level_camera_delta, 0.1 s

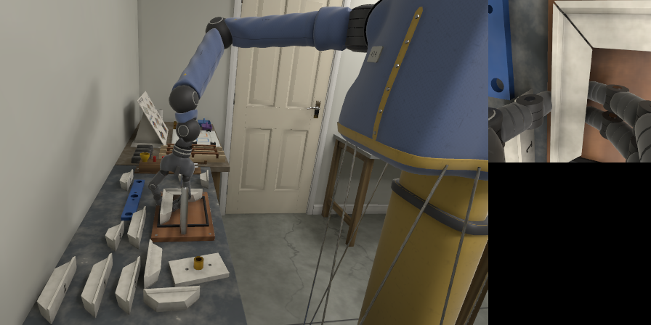R -218 498 963, -23 97 -4, 96 24 17, 29, tips 0 -26 176, 15 25 178, -15 25 178. Camera 551, 3 33 94, 100 -9 0

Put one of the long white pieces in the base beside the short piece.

R500499500t500499500i500501500m500501500
